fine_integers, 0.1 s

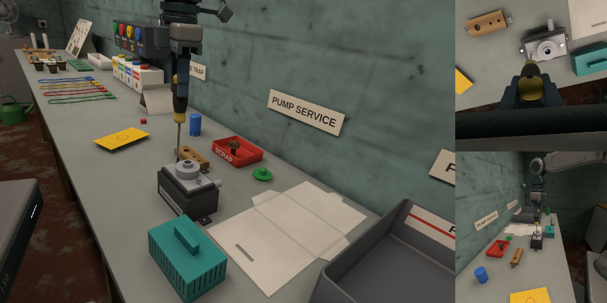R 506 44 262, 0 0 -100, 13 -99 0, 31. Base. Camera 403 -480 400, 35 82 -46, 93 -35 10
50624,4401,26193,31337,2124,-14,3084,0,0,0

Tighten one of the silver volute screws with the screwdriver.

50646,4312,26284,29804,9901,-12,2168,13,0,0
